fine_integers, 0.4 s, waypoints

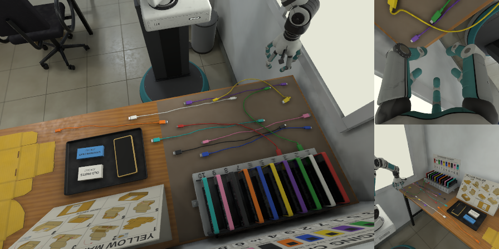R 467 451 918, -4 11 -99, -100 0 4, 73, tips 0 -45 147, 42 -14 147, 26 36 146, -26 36 146, -43 -14 146. Base. Camera 967 -54 1599, -38 6 -92, 20 98 -2
46694,45134,91764,-21780,21802,1628,7299,0,-4457,14670,4244,-1391,14654,2603,3604,14642,-2590,3613,14632,-4284,-1359,14634,0,0,0

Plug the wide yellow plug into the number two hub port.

46938,45039,91701,-21787,21815,1672,7323,0,-4451,14673,4236,-1425,14635,2631,3670,14628,-2585,3656,14624,-4291,-1371,14628,7315,-948,11
